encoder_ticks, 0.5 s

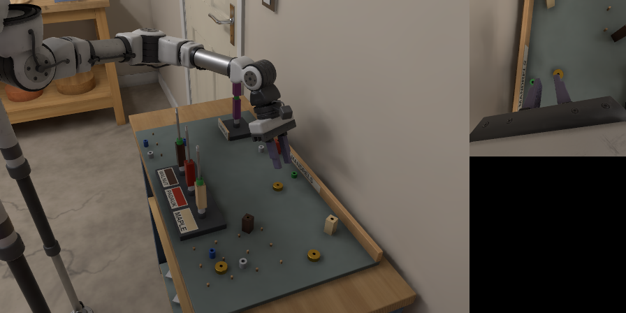R joints -38 79 90 98 95 66 11, 784 -196 79, 15 -42 -90, -94 -34 1, 25. Torso joints 664. Base. Camera 391 -927 685, 28 76 -58, 94 -34 0
1615,2948,3071,3163,3134,2799,2176,25,664,0,0,2048

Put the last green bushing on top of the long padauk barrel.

1657,2927,3069,3029,3097,2791,2326,25,664,0,0,2048
